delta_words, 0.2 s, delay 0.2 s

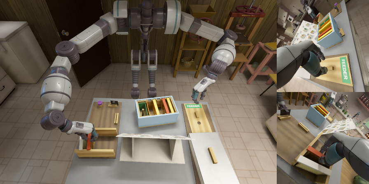R -299 834 400, 1 100 -9, 99 0 15, 14, tips 22 39 155, 31 74 155, 5 75 155. L 428 803 674, 14 97 -22, 88 -2 48, 31, tips 21 -32 153, 30 -84 155, 6 -84 154. Base. Camera 954, 0 73 68, 100 0 0

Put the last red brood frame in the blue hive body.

R left 1 up 1 close 14t499510497i500491497m501491496 L right 0 close 1t500500500i500500500m500500500 B500500500
